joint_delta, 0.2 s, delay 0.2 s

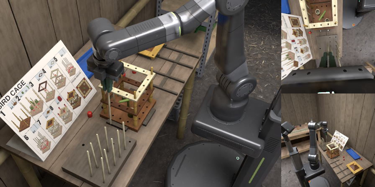R joints -49 26 71 0 83 -41, 434 334 303, 0 1 -100, -100 0 0, 6. Torso joints 466. Base. Camera 10 929 1081, 30 -60 -75, -89 -45 0

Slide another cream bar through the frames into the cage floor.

R592488417496602409494 B500500500
